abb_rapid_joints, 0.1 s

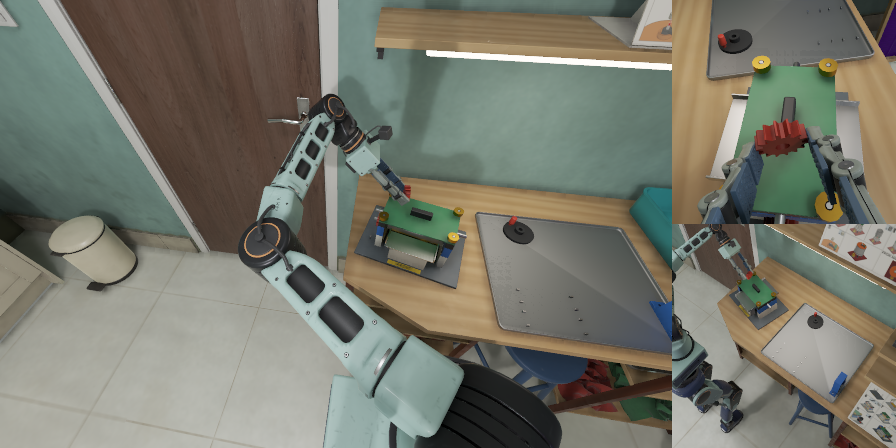R joints -58 98 -105 72 56 94 67, 569 52 208, -8 -71 -70, -99 -3 14, 44. Torso joints 405. Base. Camera -4 146 737, 63 9 -77, 14 -99 0
MoveAbsJ [-58.2,97.6,-104.7,71.9,56.4,94.3,67.0], vmax, fine, tool0;
g_MoveTo 43.8;
Set_torso [405.3];
Set_base [0.0,0.0,0.0];

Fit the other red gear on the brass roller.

MoveAbsJ [-56.3,98.5,-105.9,59.9,59.1,98.9,88.4], vmax, fine, tool0;
g_MoveTo 35.0;
